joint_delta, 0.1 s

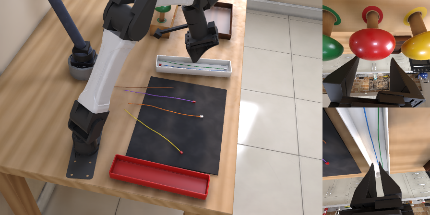R joints 52 33 77 56 108 51, 353 38 48, 38 -1 -93, 2 100 -1, 13. L joints -1 -34 137 39 86 -18, 305 307 106, 62 -5 -78, 27 95 15, 75. Camera 248 -843 794, 1 66 -75, 100 5 5

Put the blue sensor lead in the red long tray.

R500500523476500501500
